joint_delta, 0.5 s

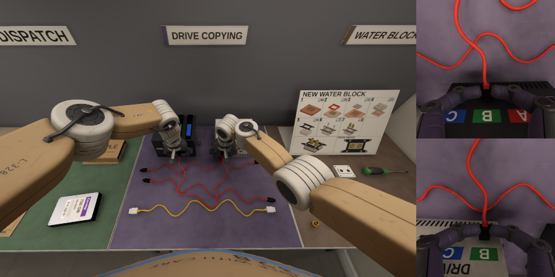R joints 47 -13 -27 37 -22 -73 -40, 506 -63 39, 19 1 -98, -2 100 1, 10, tips 0 -14 130, 0 12 130. L joints 78 -4 -121 43 -52 5 55, 505 127 38, 19 -3 -98, 0 100 -3, 10, tips 0 14 129, 0 -12 130. Torso joints 643. Base. Head 0 50. Camera 89 0 658, 64 0 -77, 0 -100 0

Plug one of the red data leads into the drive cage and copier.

R524492504453513524484490t500523483i500466464 L492478485442505530482490t500476481i500534467 B500500500
